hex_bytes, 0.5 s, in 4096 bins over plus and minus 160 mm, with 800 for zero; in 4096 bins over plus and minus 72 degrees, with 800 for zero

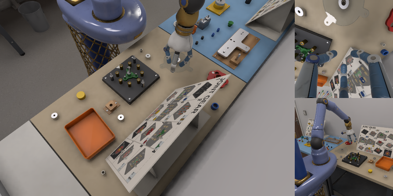R 127 540 448, -4 99 -14, 66 -8 -74, 41, tips 0 -28 147, 25 14 146, -25 14 147. Base. Camera 1517, 3 88 47, 100 -3 0

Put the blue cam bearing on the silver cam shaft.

AEAC7F95A7DC8217F2B5C800800800800800800800800800800800800
